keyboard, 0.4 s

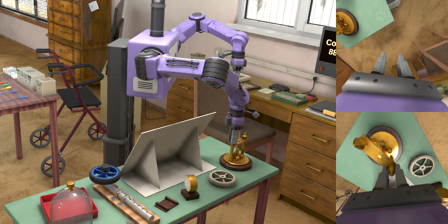R 343 749 1669, -1 100 0, 16 0 -99, 21. L 385 564 2016, 1 100 1, -5 -1 100, 32. Base. Camera 884, 2 35 94, 100 -6 0

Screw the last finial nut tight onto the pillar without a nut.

R> e47 x21
